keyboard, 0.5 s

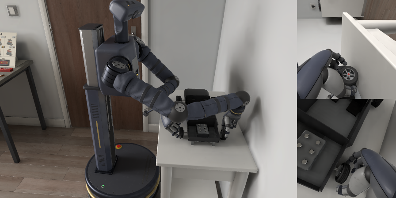R 389 723 931, -17 91 -39, 11 41 91, 40, tips 15 8 124, 16 85 125, 6 43 72, -10 41 63, -22 40 55. L 157 726 949, 75 66 -8, 11 0 99, 41, tips 15 -9 124, 15 -85 126, 6 -44 74, -10 -40 65, -22 -40 57. Base. Camera 758, 0 49 87, 100 0 0

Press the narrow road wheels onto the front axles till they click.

R> d13 r7 s18 e4 l4 ring 0 -1 2 little 0 -1 3 L> a19 w18 x1 little -1 0 1
